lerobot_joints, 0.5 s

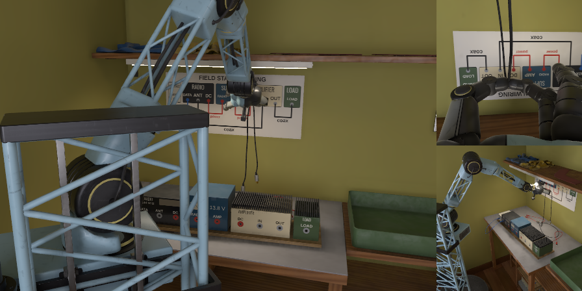R joints 81 30 36 103 -19 -15 -88, 651 -667 431, 75 -55 -36, 61 79 7, 0, tips 0 -12 158, 30 95 176, 0 7 159, -30 95 176. Torso joints 538. Base. Camera -719 98 636, 88 -40 -24, -41 -91 1
{"j1.pos": 80.8, "j2.pos": 30.0, "j3.pos": 36.2, "j4.pos": 103.2, "j5.pos": -18.6, "j6.pos": -14.8, "j7.pos": -88.5, "grip.pos": 0, "thumb_x.pos": 0.0, "thumb_y.pos": -12.1, "thumb_z.pos": 158.2, "index_x.pos": 30.3, "index_y.pos": 94.7, "index_z.pos": 176.1, "middle_x.pos": 0.0, "middle_y.pos": 6.6, "middle_z.pos": 159.3, "ring_x.pos": -30.3, "ring_y.pos": 94.7, "ring_z.pos": 176.2, "t1.pos": 537.6, "forward.pos": 0.0, "left.pos": 0.0, "turn_left.pos": 0.0}

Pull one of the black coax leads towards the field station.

{"j1.pos": 81.0, "j2.pos": 30.1, "j3.pos": 36.3, "j4.pos": 103.2, "j5.pos": -18.7, "j6.pos": -14.8, "j7.pos": -88.4, "grip.pos": 0, "thumb_x.pos": 0.0, "thumb_y.pos": 10.4, "thumb_z.pos": 140.9, "index_x.pos": 30.3, "index_y.pos": 94.3, "index_z.pos": 175.9, "middle_x.pos": 0.0, "middle_y.pos": -27.0, "middle_z.pos": 131.4, "ring_x.pos": -30.3, "ring_y.pos": 94.8, "ring_z.pos": 176.1, "t1.pos": 537.6, "forward.pos": -0.1, "left.pos": 0.0, "turn_left.pos": 0.0}
